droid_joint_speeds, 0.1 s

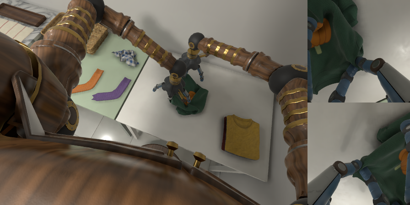R joints 13 70 -102 73 71 -72 -110, 719 39 97, 4 0 -100, -100 8 -4, 0, tips 0 -3 178, 116 0 177, 0 15 177, -115 0 177. L joints 29 83 -126 113 65 -61 95, 524 76 93, 3 1 -100, -100 -4 -3, 0, tips 0 4 179, 116 0 177, 0 -14 178, -115 0 177. Torso joints 496. Base. Camera 94 23 917, 38 15 -91, 37 -93 0

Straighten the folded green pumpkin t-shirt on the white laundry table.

[0.06, 0.11, 0.05, 0.19, 0.01, -0.14, 0.24, 1.00, 0.000, 0.000, 0.000, 0.000, 0.000, 0.000, 0.000, 0.000, 0.000, 0.000, 0.000, 0.000, -0.01, 0.20, 0.04, 0.14, 0.14, 0.03, -0.22, 1.00, 0.000, 0.000, 0.000, 0.000, 0.000, 0.000, 0.000, 0.000, 0.000, 0.000, 0.000, 0.000, -0.002, 0.000, 0.000, 0.00]
